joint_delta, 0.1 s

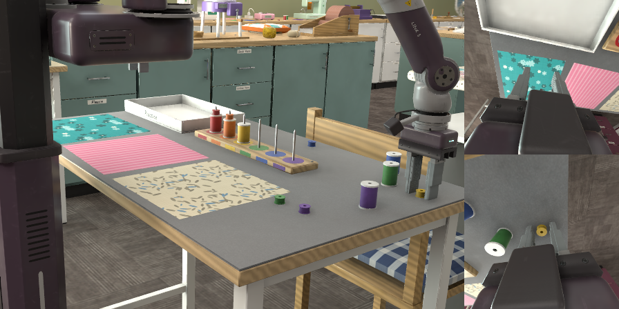R joints 32 83 -1 66 0 33 -31, 483 -449 14, 0 0 -100, -1 -100 0, 33. L joints 35 24 33 112 0 12 -35, 312 362 160, 0 0 -100, -1 -100 0, 46. Torso joints 814. Base. Camera -456 -1074 378, 58 76 -28, 80 -60 3

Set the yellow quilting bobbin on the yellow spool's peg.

R500500500500500501500498 B500500500
